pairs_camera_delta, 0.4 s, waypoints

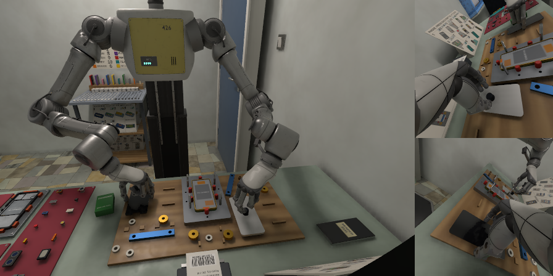R -246 210 737, 1 89 45, 100 -5 8, 48, tips 11 6 134, 16 94 135, 6 47 80, -11 44 71. L 126 211 651, -3 90 43, 78 -25 57, 29, tips 15 -28 134, 25 -73 135, 7 -73 135, -11 -44 72. Base. Camera 544, 1 -89 -45

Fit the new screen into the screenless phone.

R: grip=-18 thumb thumb_x=+0 thumb_y=+8 thumb_z=+0 index index_x=+0 index_y=-9 index_z=+0 middle middle_x=+0 middle_y=+0 middle_z=-3 ring ring_x=+0 ring_y=+0 ring_z=-3 | L: position x=+0 y=+0 z=+0 grip=+1 thumb thumb_x=+0 thumb_y=+0 thumb_z=+0 index index_x=+0 index_y=+0 index_z=+0 middle middle_x=+0 middle_y=+0 middle_z=+0 ring ring_x=+0 ring_y=+0 ring_z=-1 | base forward=+0 left=+0 turn_left=+0.0
